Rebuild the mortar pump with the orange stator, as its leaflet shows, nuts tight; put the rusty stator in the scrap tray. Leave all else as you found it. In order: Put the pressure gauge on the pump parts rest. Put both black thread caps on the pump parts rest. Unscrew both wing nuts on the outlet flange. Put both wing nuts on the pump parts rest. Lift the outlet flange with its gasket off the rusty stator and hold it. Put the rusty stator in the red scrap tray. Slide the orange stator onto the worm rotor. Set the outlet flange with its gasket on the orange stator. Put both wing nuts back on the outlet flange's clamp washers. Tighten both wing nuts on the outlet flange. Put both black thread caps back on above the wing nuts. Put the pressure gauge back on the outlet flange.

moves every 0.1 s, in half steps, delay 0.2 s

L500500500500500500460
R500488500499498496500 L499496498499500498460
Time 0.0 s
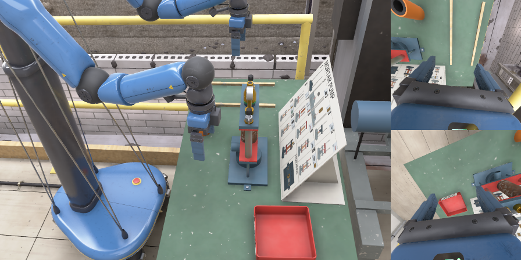C543 R493692438500600500527500596094e422657465 L527699566500600500527500596094e451660579

R502472499496496489500 L500490494499502498460
R504448499493492479500 L499482490499504496460
R508424498491490469500 L498474488496506495460
R509410501489486466500 L499468484496508493500
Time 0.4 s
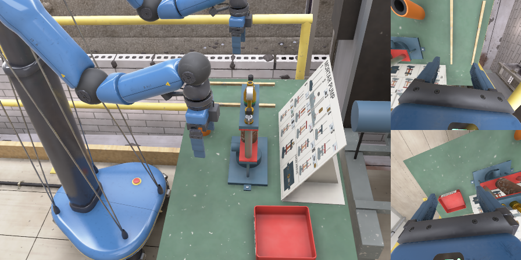C543 R494684438512599497523501597094e420659466 L527696564502600499529500596054e450660579

R509406508489486466460 L500462479495510491500
R511418522491486471460 L501454475495512489500
R513440542495484478460 L502448472494514487500
R516462566500484485500 L503444468493516483500
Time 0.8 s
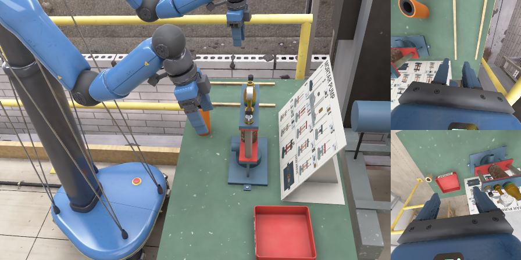C543 R496667440534594492514503599065e417660467 L527688560508600495536501593034e450660578

R519482588501484491500 L502440466492516480500
R521492609503482497500 L500438466492516480500
R521496621504480499500 L501442468492514481500
R521498628504480501500 L502448472493512483500
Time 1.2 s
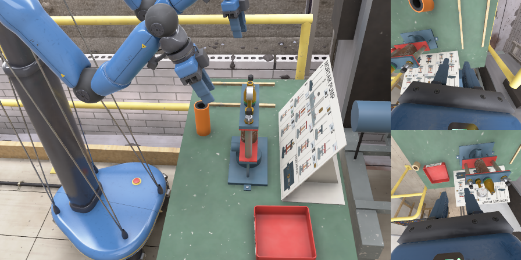C543 R501661462541591498500502600040e418661474 L527674552523596487548500588034e449660576

R521500629503482503500 L502454474493512485500
R520500617503484503500 L502462479495510489500
R516500600501484504500 L501470483495508491500
R510502574501488502500 L500476487498506492500
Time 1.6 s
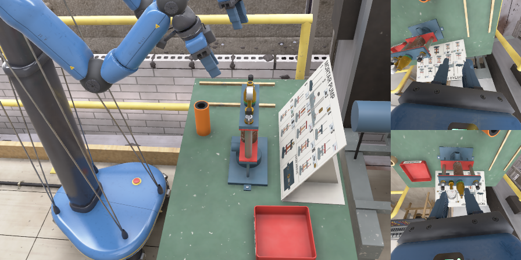C543 R505661488539592505487500599040e421660484 L528664547531593481555499583034e449660575

R507500550500492500500 L499484490498504494500
R504498526 L498490494
R501498510 L499496496
hold
